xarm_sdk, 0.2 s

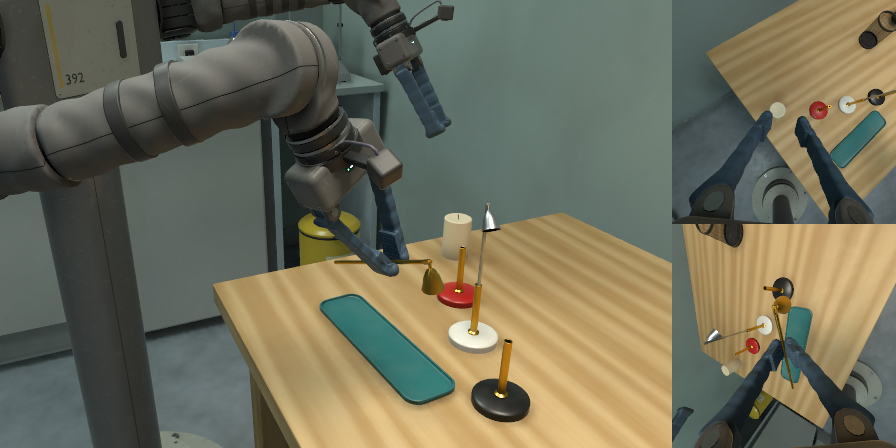R 723 -143 988, 27 40 -88, -22 -86 -46, 3. L 622 260 1046, 50 7 -86, 16 -99 2, 37. Camera 968 -692 1287, -46 80 -39, 87 50 0
right.set_servo_cartesian([723.5, -143.2, 987.9, -152.3, -8.2, -18.8])
right.set_gripper_position(22)
left.set_servo_cartesian([622.2, 260.3, 1046.4, 179.0, -30.3, 9.5])
left.set_gripper_position(254)

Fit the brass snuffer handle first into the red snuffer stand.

right.set_servo_cartesian([723.3, -105.5, 1021.0, -147.5, -17.7, -11.8])
right.set_gripper_position(0)
left.set_servo_cartesian([622.1, 260.2, 1046.4, 179.0, -30.3, 9.5])
